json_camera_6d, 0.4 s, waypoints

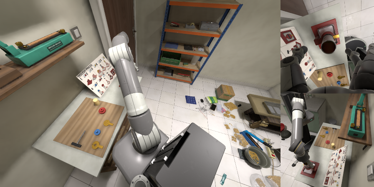R -141 -261 961, 0 61 79, 80 48 -37, 125, tips 0 -77 176, 30 125 157, 0 71 178, -30 125 157. Base. Camera 1626, 0 -61 -79
{"arm": {"position": [-0.141, -0.261, 0.961], "rotation": [0.604, -0.630, 0.488, 0.797, 0.479, -0.368], "gripper": 0.125, "thumb": [0.000, -0.077, 0.176], "index": [0.030, 0.125, 0.157], "middle": [0.000, 0.071, 0.178], "ring": [-0.030, 0.125, 0.157]}, "base": [0.000, 0.000, 0.000]}

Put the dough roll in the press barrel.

{"arm": {"position": [-0.204, -0.216, 0.916], "rotation": [0.565, -0.651, 0.507, 0.825, 0.446, -0.347], "gripper": 0.097, "thumb": [0.000, -0.066, 0.176], "index": [0.030, 0.125, 0.157], "middle": [0.000, 0.052, 0.178], "ring": [-0.030, 0.125, 0.157]}, "base": [0.000, 0.000, 0.000]}
